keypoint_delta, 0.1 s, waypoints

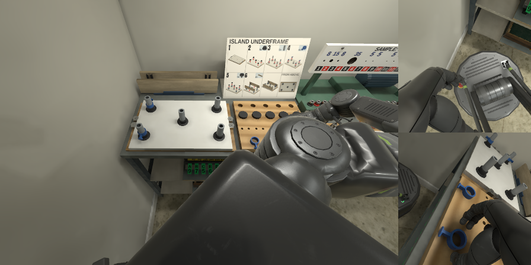R 385 536 358, 0 100 0, -100 0 9, 50, tips 15 14 125, 24 79 125, 6 79 125, -10 40 66, -22 39 60. L -180 627 -104, 68 71 -17, 56 -66 -51, 96, tips 15 12 123, 21 -106 124, 4 -106 125, -13 -107 122, -28 -104 102. Base. Head -46 54. Camera 1416, 1 81 58, 100 -1 0

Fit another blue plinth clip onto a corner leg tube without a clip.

R499512500494500501508501500t500504500i500495500m500495500r500500500l500500500 L500500500500501500500499502 B500500500 E501499
